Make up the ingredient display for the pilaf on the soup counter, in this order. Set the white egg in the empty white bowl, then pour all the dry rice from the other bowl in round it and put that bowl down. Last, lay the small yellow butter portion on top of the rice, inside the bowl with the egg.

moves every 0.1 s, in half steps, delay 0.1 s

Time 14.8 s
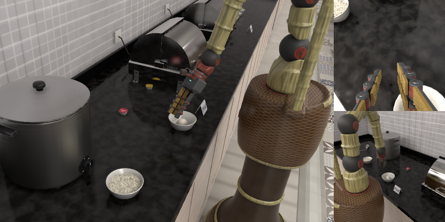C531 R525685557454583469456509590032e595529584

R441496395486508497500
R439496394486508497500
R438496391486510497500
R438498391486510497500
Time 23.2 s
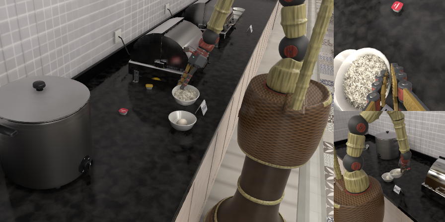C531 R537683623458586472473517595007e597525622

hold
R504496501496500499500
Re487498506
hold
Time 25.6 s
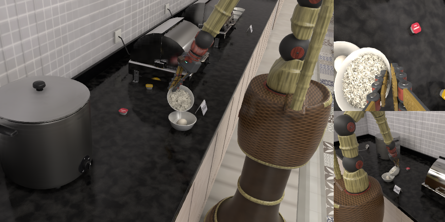C531 R524677604459591505433466566007e606524593

R506488474519486507500
R508488480516488509500
R507488481514490508500
R507490481516492509500
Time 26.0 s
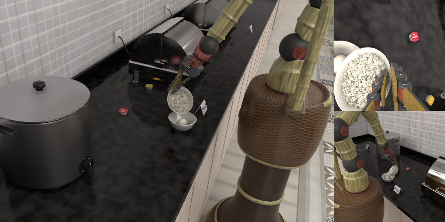C531 R524676598452587514429453552007e617530588

R506490479517492507500
R508490480517492507500
R509488482514492508500
R511490483514494508500
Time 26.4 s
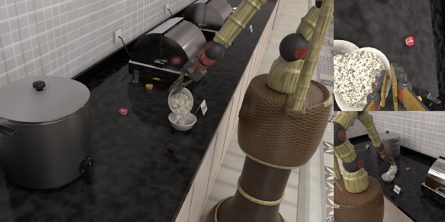C531 R524675594446581522429442541007e624534585

R512490485516496509500
R511490487516496509500
R510492487516494509500
R508492490516496509500e497514490
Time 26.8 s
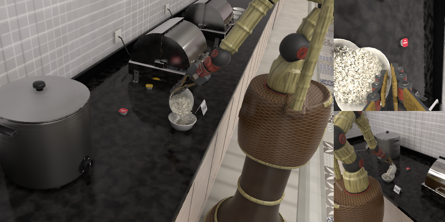C531 R526674590440574529432433530007e629538583

R507492492516496509500
R507492494515496510500
R506492496515496510500
R506492496517498511500
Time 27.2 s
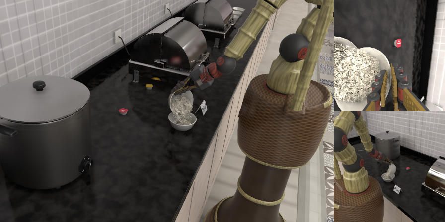C531 R527673588433566535437425520007e630541582

R506492496519498512500
R509498493521498513500
R511500489522496515500
R515502484524496516500
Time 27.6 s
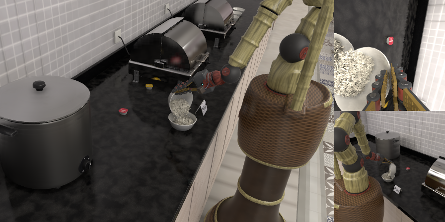C531 R527672587427554543443418507007e629546579

R519502480525498519500
R520504476527498519500
R521506474527498519500
R517504479522500515500
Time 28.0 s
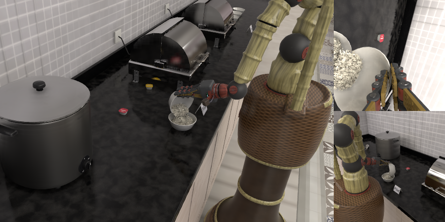C531 R531674582420535549455411490007e621553570

R514502486515500510500
R510500496509498506500
Re426490438
Re428484443
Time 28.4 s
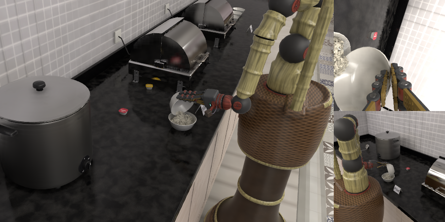C531 R533675578418522552463410478007e616560562

Re430484444
R502496501502502501500
hold
hold
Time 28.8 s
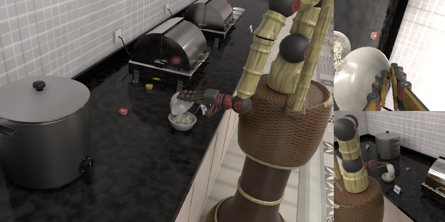C531 R533675579418521552463410478007e615560561

hold
Re491502494
hold
hold
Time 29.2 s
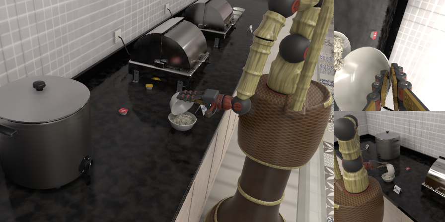C531 R533675579418521553463410478007e615560561

hold
hold
hold
hold
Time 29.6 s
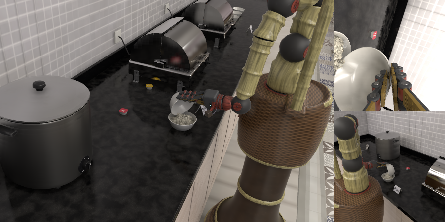C531 R533675579418521553463410478007e615560561

hold
hold
R504496500502500501500
R508504497507500503500
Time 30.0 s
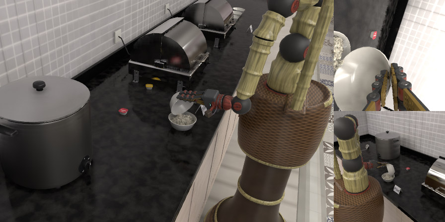C531 R533675579418521553463410478007e615560561

R513510490510500506500
R521508480
R528500468
R531496465
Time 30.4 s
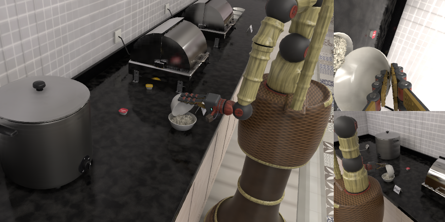C531 R535677576417516554465410474007e613564556

R530494467
R523484475497500497500
R511474487492500493500
R491464516482500486500
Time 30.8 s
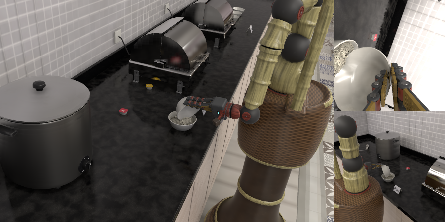C531 R541676568417518553464410475007e617563552

R475460542470502479500
R462462558461504474500
R457466565456504470500
R456476567454506471500
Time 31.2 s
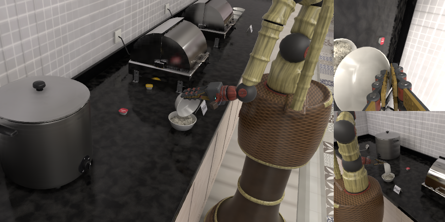C531 R536669575422541548451413495007e623545568

R457488565453508473500
R455500542451512476500
R448508490449518486500
R444516435449522497500
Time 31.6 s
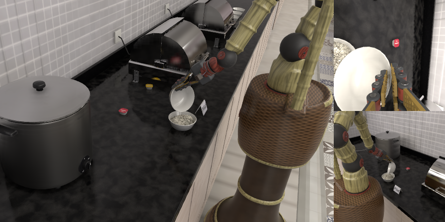C531 R526668588437571530434430528007e627532582

R446520397453524505500
R454518378455524510500
R460518374458524509500
R460520374457524506500
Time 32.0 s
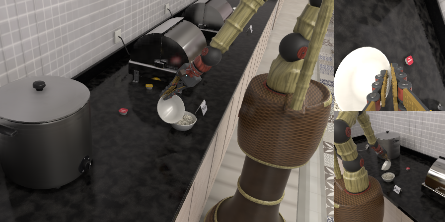C531 R513673570440579515444445562007e618536578

R457520375455524504500
R457522375456522502500
R456520373457522500500
R459520372456524497500
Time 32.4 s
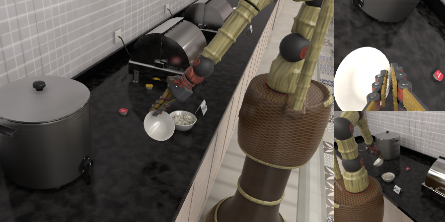C531 R502678543439579501459467585007e609545570

R460520374457524494500
R460520374458524492500
R458520373457526489500
R461524377459524488500
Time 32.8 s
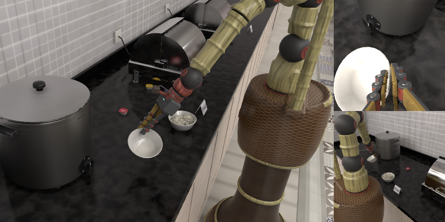C531 R491683516441580488476497597007e597552559

R464530385462522487500
R472542403468520487500
R484560433480514492500e447560455
R495568464486506497500
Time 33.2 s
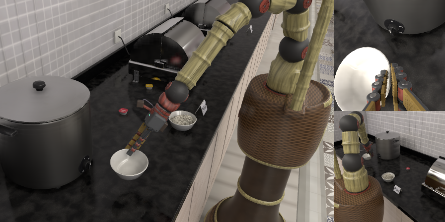C531 R482691492446581477495524597007e583560547

R505562487
R508544497
R511532500500500500500
R509522499500500500519
